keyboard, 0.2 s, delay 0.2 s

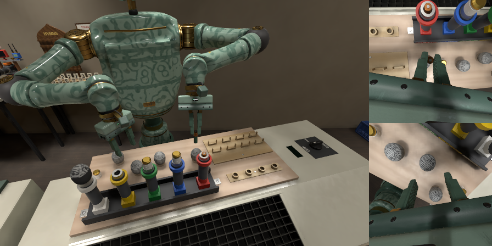R -222 397 424, 11 99 -7, -53 0 -85, 53. L 25 351 449, -1 91 -42, -100 0 3, 13. Base. Camera 523, -2 58 82, 100 4 0

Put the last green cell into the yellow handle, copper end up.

R> a41 f20 s8 i1 j2 x8 L> a39 r9 s24 x13
